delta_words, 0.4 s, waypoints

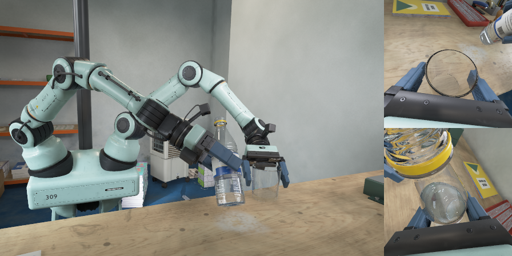R 95 189 583, 83 51 -23, 14 -58 -80, 66. L 219 260 702, -2 51 -86, -100 -1 1, 94. Camera 313, 0 16 99, 100 -3 0

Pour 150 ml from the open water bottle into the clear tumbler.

R right 53 down 13 near 4 tipnear 16 cw 7 tipleft 5 close 6 L down 2 tipaway 0 close 12
